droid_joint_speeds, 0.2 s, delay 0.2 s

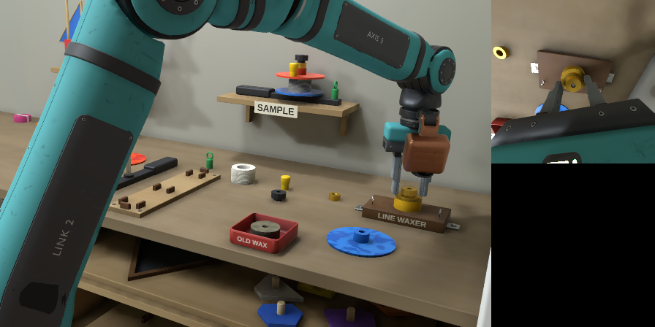R joints 6 20 87 0 73 134, 844 -84 61, 0 0 -100, 64 -77 0, 41. Camera -42 -544 370, 67 69 -28, 72 -69 4

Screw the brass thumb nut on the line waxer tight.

[0.00, -0.02, 0.02, -0.01, -0.03, -1.99, 0.63]
